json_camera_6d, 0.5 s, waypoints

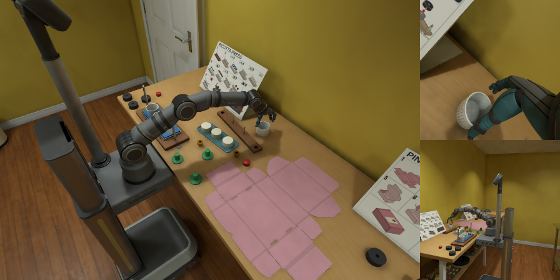R 277 -90 1264, 0 71 71, 88 -33 33, 81, tips 13 -8 104, 20 86 105, 5 87 106. Base. Camera 1780, 0 -71 -71
{"arm": {"position": [0.277, -0.090, 1.264], "rotation": [-0.467, -0.624, 0.626, 0.884, -0.331, 0.330], "gripper": 0.081, "thumb": [0.013, -0.008, 0.104], "index": [0.020, 0.086, 0.105], "middle": [0.005, 0.087, 0.106]}, "base": [0.000, 0.000, 0.000]}

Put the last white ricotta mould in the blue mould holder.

{"arm": {"position": [0.275, -0.067, 1.287], "rotation": [-0.467, -0.624, 0.626, 0.884, -0.331, 0.330], "gripper": 0.080, "thumb": [0.013, -0.008, 0.105], "index": [0.020, 0.086, 0.105], "middle": [0.005, 0.087, 0.106]}, "base": [0.000, 0.000, 0.000]}
